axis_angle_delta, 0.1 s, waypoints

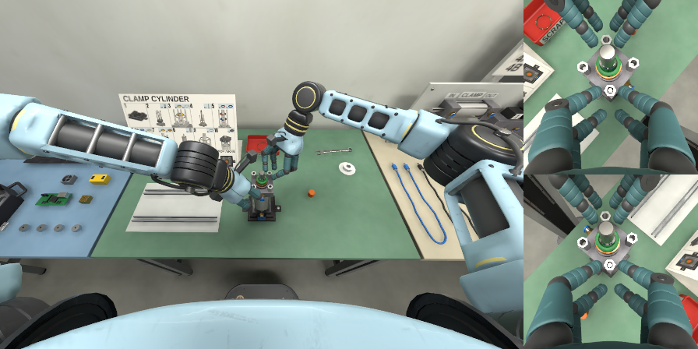R 451 -37 188, -30 34 -89, 75 66 0, 20, tips 19 -19 131, 19 18 131, -19 13 129, -19 -13 129. L 375 38 186, 28 -33 -90, -76 -66 0, 20, tips 19 17 130, 19 -19 130, -19 -13 129, -19 13 129. Base. Head 0 54. Camera 127 0 621, 58 0 -81, 0 -100 0

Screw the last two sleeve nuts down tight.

right position: 0.5 1.0 0.1; rotation: 0.00 0.00 1.00 35.3; gripper: 1.4; thumb: 0.0 0.3 0.0; index: 0.0 -0.4 0.0; middle: 0.0 0.2 0.2; ring: 0.0 -0.2 0.2
left position: -0.6 -1.2 0.2; rotation: -0.01 -0.03 1.00 35.3; gripper: 1.2; thumb: -0.1 -0.2 0.1; index: 0.0 0.9 0.1; middle: 0.0 -0.1 0.2; ring: 0.0 0.1 0.2
base: 0.0 0.0 0.0
head: 0.1 -0.3
